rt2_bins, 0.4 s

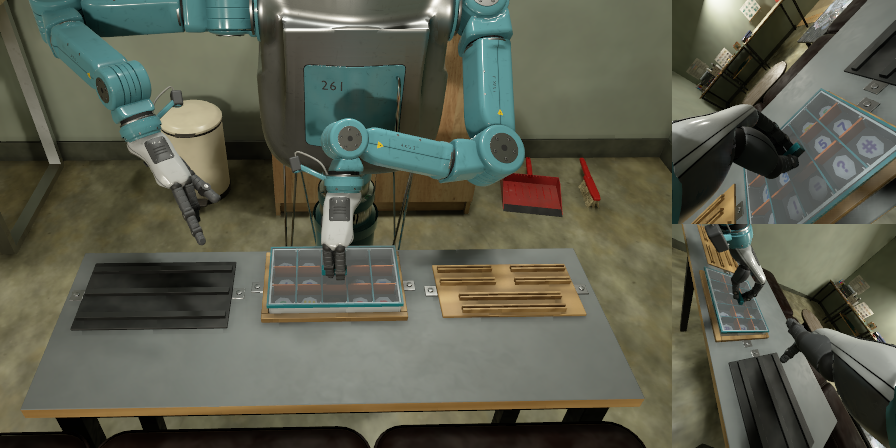R 428 -308 134, 0 0 -100, 82 57 0, 0, tips 56 104 74, 20 86 126, 4 151 106. L 478 -47 45, 1 1 -100, -100 4 0, 7, tips 16 -36 124, 21 -57 125, 4 -57 125. Base. Camera 1209 -75 784, -75 3 -66, 3 100 1

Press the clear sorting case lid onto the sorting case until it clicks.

0 128 128 128 128 128 128 254 128 128 128 128 128 128 128 128 128 129 129 122 128 128 128 255 128 128 128 128 128 128 128 128 128 128 128 128
